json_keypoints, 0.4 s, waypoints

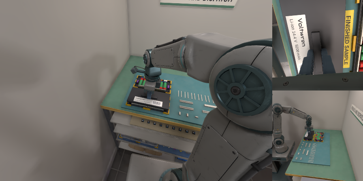R 417 169 60, -1 0 -100, 100 -8 -1, 15. Base. Camera 3 165 516, 69 13 -72, 18 -98 0
{"arm": {"points": [417.4, 168.7, 180.1, 399.2, 170.0, 60.2, 434.2, 167.1, 60.0]}, "base": [0.0, 0.0, 0.000]}

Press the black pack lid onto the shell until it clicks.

{"arm": {"points": [416.7, 167.4, 171.7, 402.3, 168.8, 51.7, 430.2, 166.5, 51.6]}}
